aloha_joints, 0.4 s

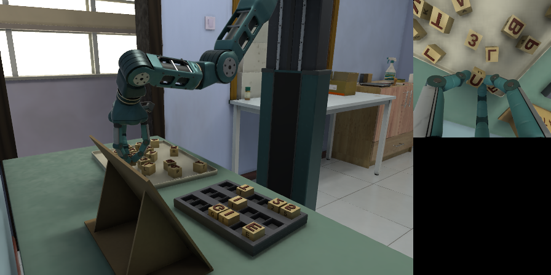R joints 2 34 64 -40 -103 -87, 552 -86 65, 1 0 -100, 21 98 0, 19, tips 0 -32 153, 9 5 152, -9 5 153. Torso joints 701. Base. Camera 960 600 332, -69 -68 -27, -70 71 1
[0.034, 0.598, 1.119, -0.704, -1.790, -1.520, 0.13, 0.000, -0.032, 0.153, 0.009, 0.005, 0.152, -0.009, 0.005, 0.153, 0.701, 0.000, 0.000, 0.000]

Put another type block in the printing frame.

[0.022, 0.733, 0.953, -0.604, -1.922, -1.050, 0.03, 0.000, -0.018, 0.148, 0.003, 0.002, 0.148, -0.002, 0.001, 0.149, 0.701, 0.000, 0.000, 0.000]
